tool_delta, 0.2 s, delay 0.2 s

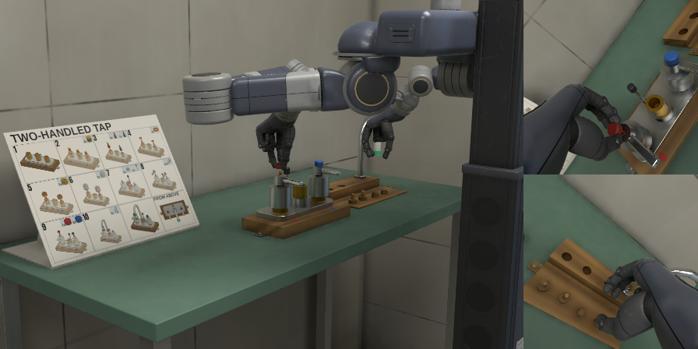R 328 353 1986, 0 100 0, -76 0 65, 32, tips 15 24 124, 24 70 125, 7 70 125, -10 41 66, -22 39 60. L 45 322 1678, 0 100 1, 42 1 -91, 12, tips 15 -33 124, 25 -59 125, 6 -61 125, -10 -42 56, -22 -42 51. Base. Camera 487, 0 20 98, 100 0 0

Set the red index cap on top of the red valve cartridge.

R500500501500500500501t500499500m500500500r500500500l500500500 L500500503500500500488t502479493i498509497m499510496r500500500l501500500 B500500500
